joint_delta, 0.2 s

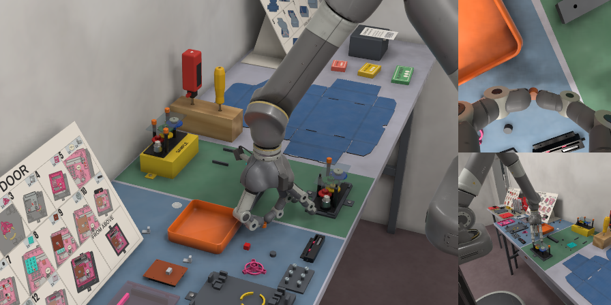R joints -13 32 0 118 -9 34 120, 516 108 25, 0 0 -100, -43 -90 0, 5, tips 0 -16 158, 30 116 164, 0 12 160, -30 116 164. Torso joints 733. Base. Camera -36 1360 1002, 39 -77 -50, -89 -46 1

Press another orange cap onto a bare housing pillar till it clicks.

R510437496522490550470495t500504498i500492505m500494497r500492505 B500500500
